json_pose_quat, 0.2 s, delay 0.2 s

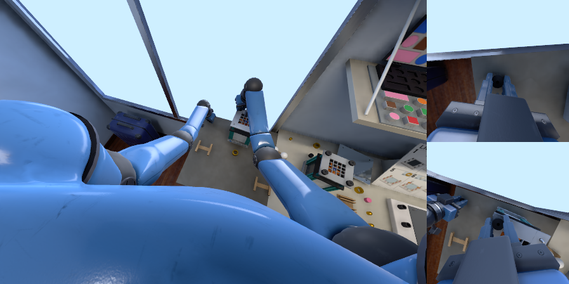R 669 16 213, 26 13 -96, 44 -90 0, 26. L 667 205 17, 28 -8 -96, -29 -96 0, 25. Base. Camera 90 17 872, 43 12 -89, 28 -96 0
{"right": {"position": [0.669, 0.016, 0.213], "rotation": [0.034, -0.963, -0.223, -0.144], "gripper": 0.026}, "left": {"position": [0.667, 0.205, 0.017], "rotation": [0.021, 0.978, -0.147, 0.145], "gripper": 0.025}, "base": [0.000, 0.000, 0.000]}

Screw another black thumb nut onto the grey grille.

{"right": {"position": [0.669, 0.015, 0.211], "gripper": 0.038}, "left": {"position": [0.667, 0.206, 0.016], "gripper": 0.001}}
